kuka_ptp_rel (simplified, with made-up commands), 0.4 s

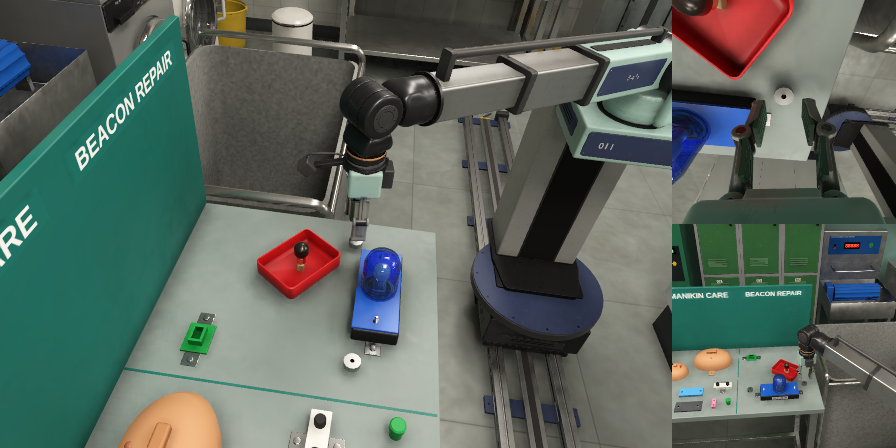R joints 50 96 177 177 0 -97 -149, 573 -617 55, 0 0 -100, -99 -17 0, 38. Torso joints 563. Camera 1228 -602 651, -73 -6 -68, -13 99 6

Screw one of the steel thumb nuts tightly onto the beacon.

PTP_REL {A1 0.01, A2 -2.41, A3 -1.7, A4 -1.7, A5 0.00, A6 2.40, A7 -0.01}
